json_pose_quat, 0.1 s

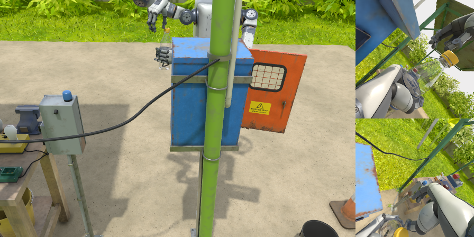R 320 -341 1556, 3 2 -100, 68 -73 1, 51, tips 14 13 123, 24 79 126, 6 79 125, -10 40 66, -21 39 59. L 270 -341 1423, -54 -84 4, -83 53 -13, 19, tips 18 -21 124, 21 -61 123, 4 -50 124, -12 -57 121, -28 -90 109. Camera 1777 -324 2029, -82 5 -57, 4 100 3
{"right": {"position": [0.320, -0.341, 1.556], "rotation": [0.003, -0.930, -0.366, -0.016], "gripper": 0.051, "thumb": [0.014, 0.013, 0.123], "index": [0.024, 0.079, 0.126], "middle": [0.006, 0.079, 0.125], "ring": [-0.010, 0.040, 0.066], "little": [-0.021, 0.039, 0.059]}, "left": {"position": [0.270, -0.341, 1.423], "rotation": [0.609, 0.289, -0.630, 0.386], "gripper": 0.019, "thumb": [0.018, -0.021, 0.124], "index": [0.021, -0.061, 0.123], "middle": [0.004, -0.050, 0.124], "ring": [-0.012, -0.057, 0.121], "little": [-0.028, -0.090, 0.109]}}

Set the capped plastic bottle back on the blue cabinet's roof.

{"right": {"position": [0.325, -0.354, 1.571], "rotation": [0.003, -0.922, -0.386, -0.016], "gripper": 0.049, "thumb": [0.015, 0.015, 0.124], "ring": [-0.010, 0.040, 0.065], "little": [-0.021, 0.040, 0.059]}, "left": {"position": [0.270, -0.342, 1.423], "rotation": [0.609, 0.289, -0.629, 0.386], "gripper": 0.004, "thumb": [0.015, -0.034, 0.122], "index": [0.021, -0.058, 0.123], "middle": [0.005, -0.046, 0.123], "ring": [-0.012, -0.057, 0.120], "little": [-0.027, -0.089, 0.110]}}
